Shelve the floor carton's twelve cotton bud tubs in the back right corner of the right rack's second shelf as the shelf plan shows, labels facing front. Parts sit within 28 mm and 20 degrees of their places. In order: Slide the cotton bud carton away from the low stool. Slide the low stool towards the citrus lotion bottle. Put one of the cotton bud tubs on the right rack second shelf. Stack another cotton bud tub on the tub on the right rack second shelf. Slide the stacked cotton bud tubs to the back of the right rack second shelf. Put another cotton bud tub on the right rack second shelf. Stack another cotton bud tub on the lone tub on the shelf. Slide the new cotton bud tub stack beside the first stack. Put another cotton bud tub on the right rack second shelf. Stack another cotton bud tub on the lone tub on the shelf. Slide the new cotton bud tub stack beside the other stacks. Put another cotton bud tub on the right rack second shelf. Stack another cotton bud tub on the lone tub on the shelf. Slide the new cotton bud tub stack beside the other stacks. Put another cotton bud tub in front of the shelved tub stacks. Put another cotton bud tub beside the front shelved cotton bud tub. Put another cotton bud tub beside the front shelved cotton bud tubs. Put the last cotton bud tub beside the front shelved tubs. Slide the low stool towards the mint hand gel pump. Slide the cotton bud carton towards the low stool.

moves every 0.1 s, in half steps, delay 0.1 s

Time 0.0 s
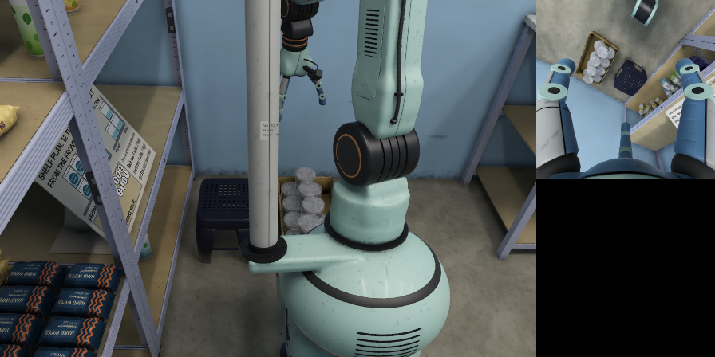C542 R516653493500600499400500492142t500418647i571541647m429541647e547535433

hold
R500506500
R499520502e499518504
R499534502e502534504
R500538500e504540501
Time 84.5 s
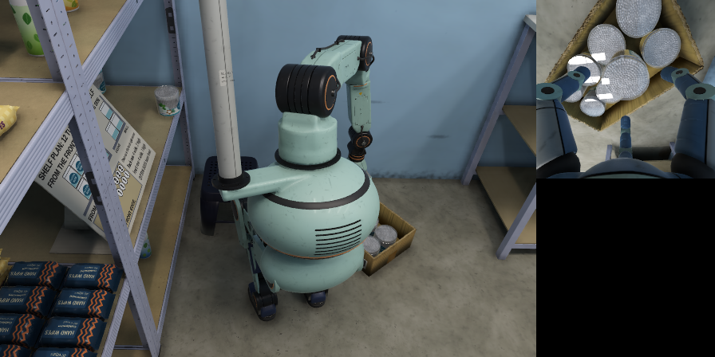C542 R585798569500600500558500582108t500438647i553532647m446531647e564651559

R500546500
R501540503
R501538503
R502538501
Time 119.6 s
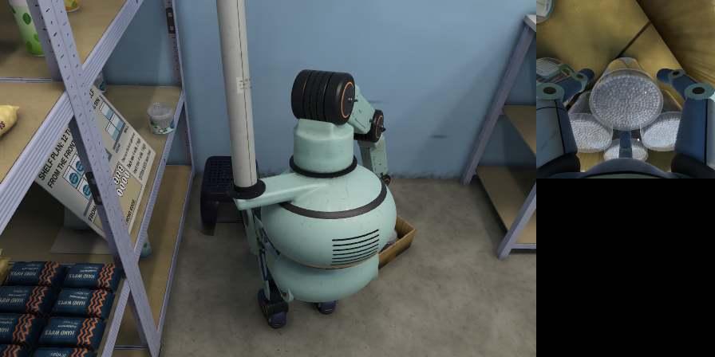C542 R605834555501600502580500439093t500446647i547527647m453527647e575694528

Rt500504500i500499500m500499500
Rt500495500i496498500m504498500
Rt500501500i489494499m511494499
R500502500t500507499i482490497m518490497
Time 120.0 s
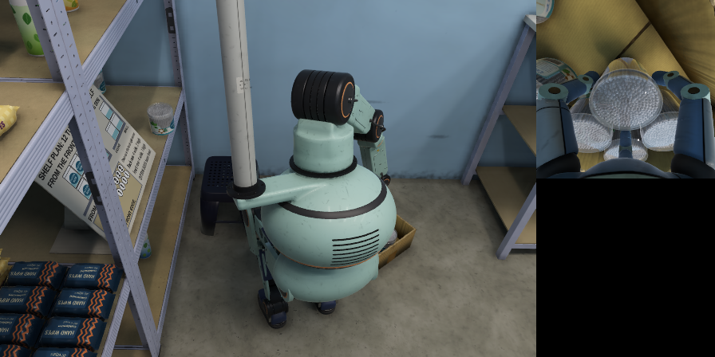C542 R605834555501600502580500439083t500449647i542524647m457524647e575694528

R500500500t500510499i482490496m518490496
R500492500
R501484503i483492497m517492497
R501468503
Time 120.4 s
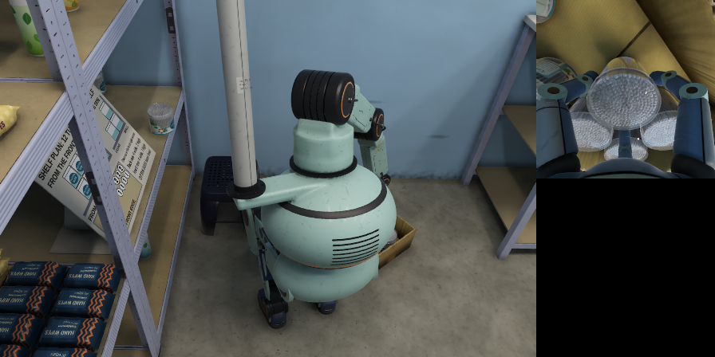C542 R605833555501600502580500439080t500450647i541522646m459522646e575693529

R500450500
R500424500
R501400498
R501384498
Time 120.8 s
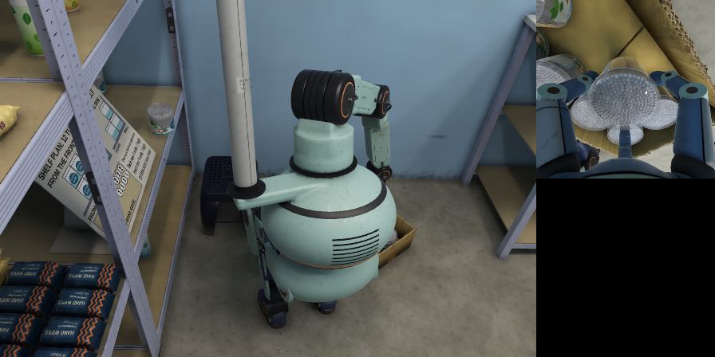C542 R605820556502600503580500439080t500450647i541522646m459522646e578678538

R499380497
R498402496
R498434496
R497466498
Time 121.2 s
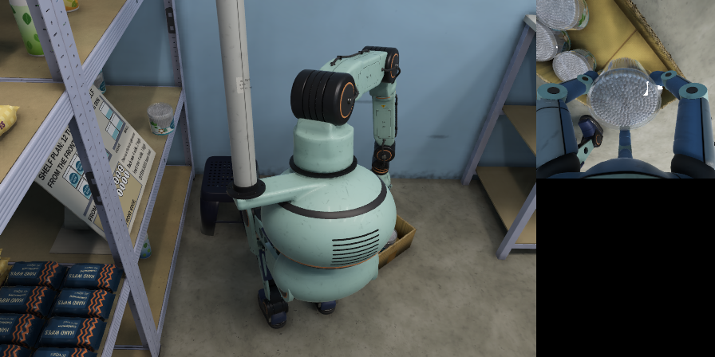C542 R605797555502600503580500439080t500450647i541522646m459522646e582653547

hold
hold
hold
R487492505497496501500
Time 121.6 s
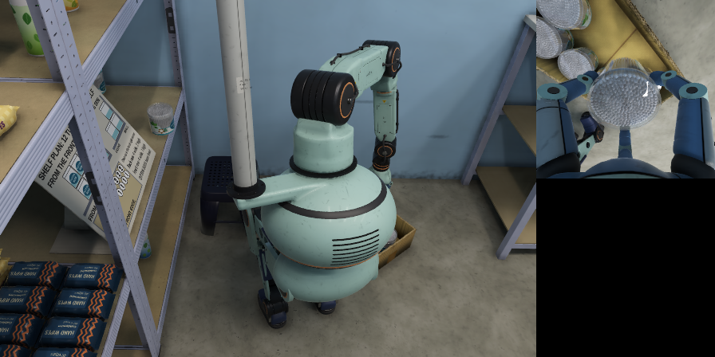C542 R605795555502600502580500439080t500450647i541522646m459522646e582648548

R470480516496492502500
R445464527496488502500
R421452533496482502500
R406442535495478504500i482493497m517493497
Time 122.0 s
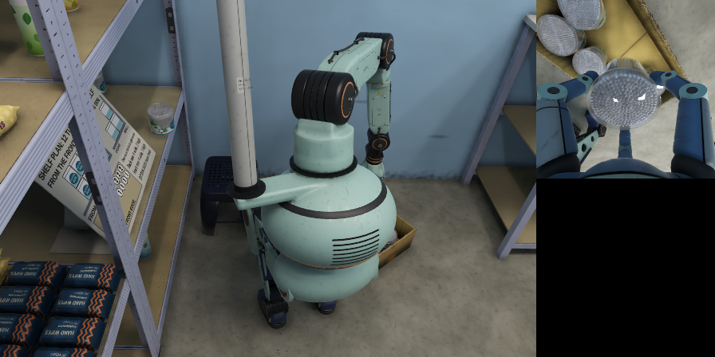C542 R596789560500600500584500446080t500450647i541522646m459522646e577644551

R398436532493478503500
R394432527493476503500
R392432520495476504500
R389432516495476504500
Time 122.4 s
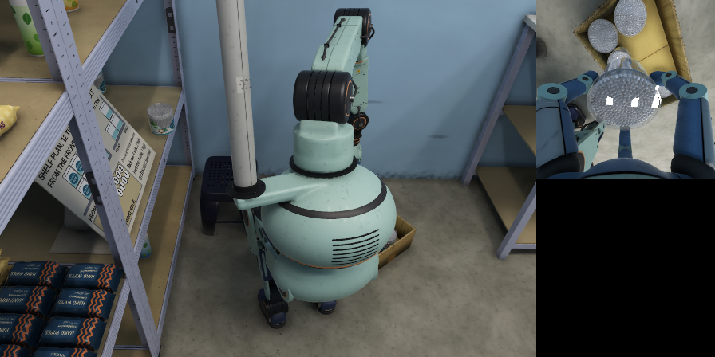C542 R574775566499600496592499461080t500450647i541522646m459522646e561629558

R390432514495476504500
R390432512498474503500
R389432509498474503500
R389432506498474503500
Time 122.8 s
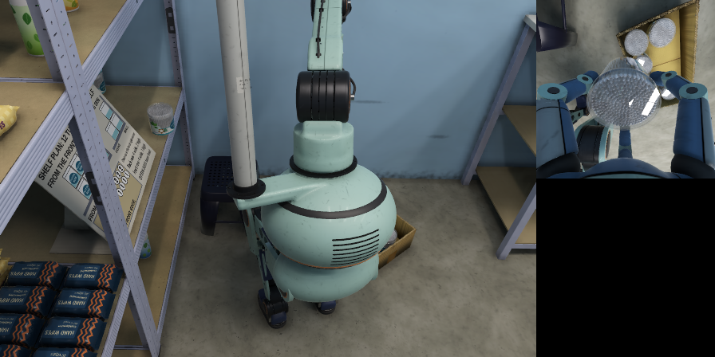C542 R549760569499600494598500480080t500450647i541522646m459522646e542614560

R390432504501474503500
R391432503502476504500
R391434500502476504500
R389436496502474504500
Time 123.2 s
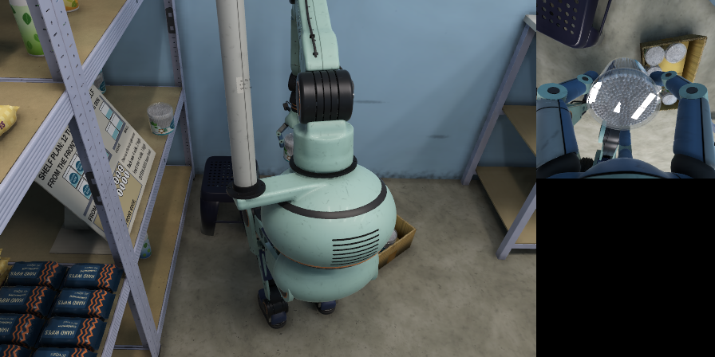C542 R525745570498600494600502499080t500450647i541522646m459522646e525599556

R388434493502474504500
R389438492502476504500
R386438489501476506500
R386440485499476504500
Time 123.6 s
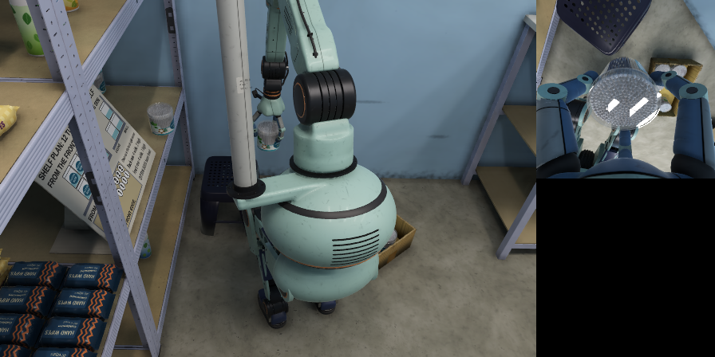C542 R501731569497600496598504519080t500450647i541522646m459522646e511587547

R385438484501476503500
R386440482501476503500
R387438481501476503500
R389438477501478503500
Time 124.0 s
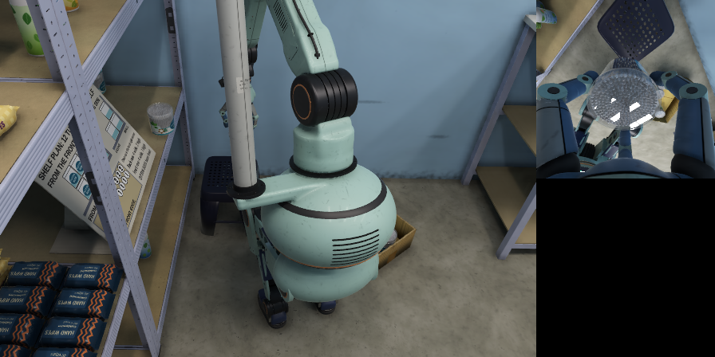C542 R475718565496600496593505537080t500450647i541522646m459522646e500578537

R392436474502480501500
R391434471502480501500
R394432471503480499500
R395430469503482499500
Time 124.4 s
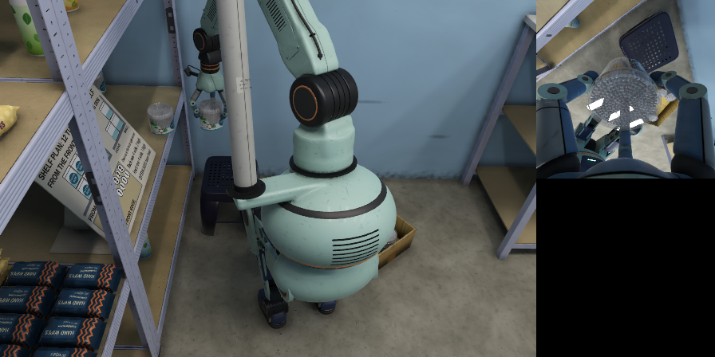C542 R452703560497600497586504551080t500450647i541522646m459522646e493572527

R394432473506484499500
R395446491506486499500
R394464510504488501500
R410490532
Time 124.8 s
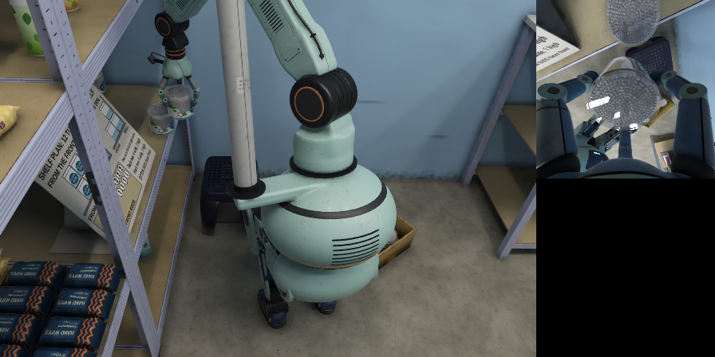C542 R428690557498600501579500561080t500450647i541522646m459522646e486570520

R425512548
R443522548500500500500
R458520537
R474514523
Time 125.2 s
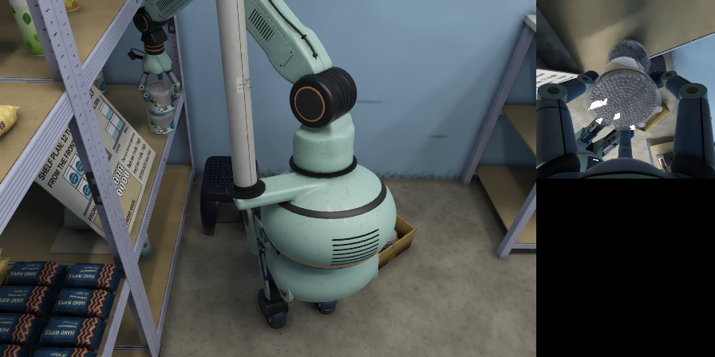C542 R413693566499600501578500563080t500450647i541522646m459522646e476583523

R486512513
R494510505
R499508502
hold
